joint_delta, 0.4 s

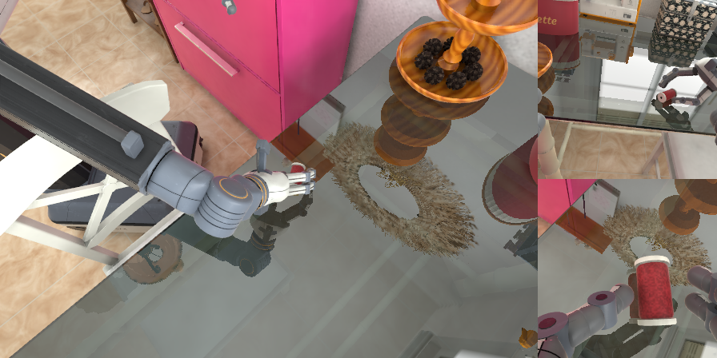R joints 24 71 237 42 -72 -32, 694 -292 21, 32 55 -77, 95 -19 25, 41, tips 0 -4 142, 12 54 146, -12 54 146. L joints 1 75 44 76 -49 6, 647 6 214, 61 -71 -35, -72 -68 14, 126, tips 0 75 145, 12 -74 147, -12 -74 147. Torso joints 664. Camera 713 -570 625, -8 41 -91, 100 4 -6

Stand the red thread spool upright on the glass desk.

R499496503500504498501i500500500m500500500
